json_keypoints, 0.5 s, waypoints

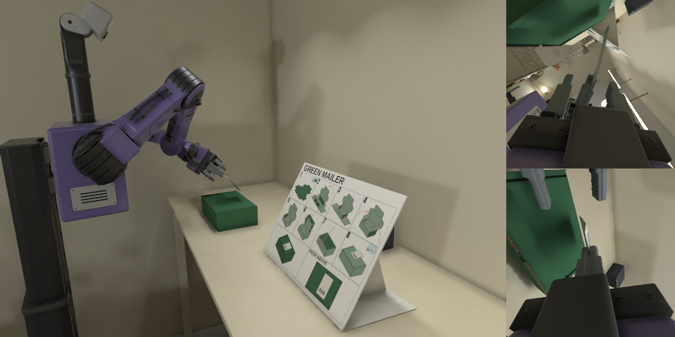R 493 74 189, 79 -8 -61, 61 -7 79, 0. L 511 159 174, -3 -98 -19, 77 -15 62, 53. Base. Camera 25 -1150 476, 44 88 -21, 89 -45 -4
{"right": {"points": [398.4, 83.9, 262.3, 486.6, 74.8, 180.8, 498.9, 73.5, 196.7]}, "left": {"points": [514.6, 276.5, 197.1, 539.0, 153.5, 196.8, 482.7, 164.2, 151.1]}, "base": [0.0, 0.0, 0.000]}

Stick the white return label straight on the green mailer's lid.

{"right": {"points": [398.6, 83.6, 262.1, 486.6, 74.7, 180.4, 499.3, 73.3, 196.9]}, "left": {"points": [524.0, 270.1, 210.1, 565.6, 155.2, 170.8, 481.5, 171.9, 139.2]}, "base": [0.1, 0.0, 0.000]}
